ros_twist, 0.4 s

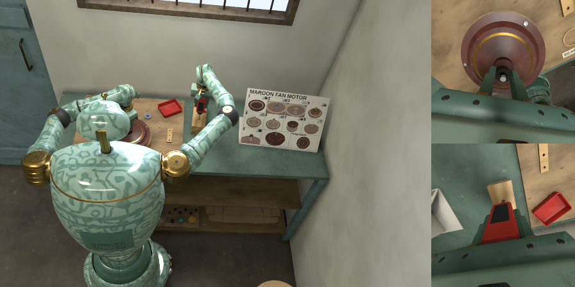R 584 -380 181, 0 1 -100, 14 99 1, 42. L 477 -26 146, 0 0 -100, -75 -66 0, 29. Base. Camera -710 -195 1547, 60 -14 -79, -8 -99 11

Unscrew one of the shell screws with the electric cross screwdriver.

right_twist: {linear: {x: -0.011, y: 0.048, z: 0.153}, angular: {x: -0.02, y: 0.00, z: 0.48}}
right_gripper: {position: 0.032}
left_twist: {linear: {x: 0.049, y: 0.039, z: 0.076}, angular: {x: 0.00, y: 0.00, z: 0.00}}
left_gripper: {position: 0.000}
cmd_vel: {linear: {x: -0.001, y: 0.000}, angular: {z: -0.001}}
